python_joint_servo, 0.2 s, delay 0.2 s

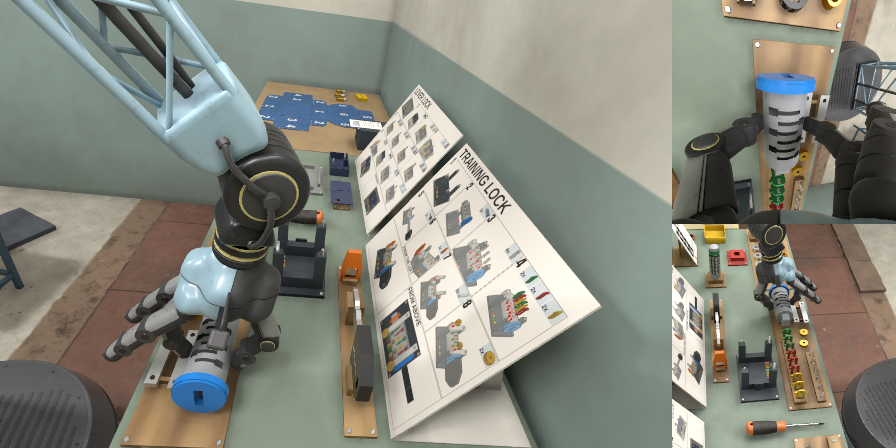R joints 46 47 34 109 -35 49 -160, 593 -203 50, -22 4 -98, -96 18 22, 48, tips 0 -37 176, 30 111 168, 0 34 177, -30 112 168. Torso joints 518. Camera 637 -550 487, 24 80 -54, 97 -21 12
arm.servo_j([0.796, 0.819, 0.589, 1.896, -0.612, 0.861, -2.793])
arm.gripper.move(0.048)
arm.move_thumb(0.000, -0.037, 0.176)
arm.move_index(0.030, 0.111, 0.168)
arm.move_middle(0.000, 0.034, 0.177)
arm.move_ring(-0.030, 0.112, 0.168)
torso.move(0.518)

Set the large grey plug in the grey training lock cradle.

arm.servo_j([0.810, 0.741, 0.646, 1.883, -0.549, 0.949, -2.816])
arm.gripper.move(0.033)
arm.move_thumb(0.000, -0.020, 0.172)
arm.move_index(0.030, 0.105, 0.172)
arm.move_middle(0.000, 0.010, 0.170)
arm.move_ring(-0.030, 0.105, 0.172)
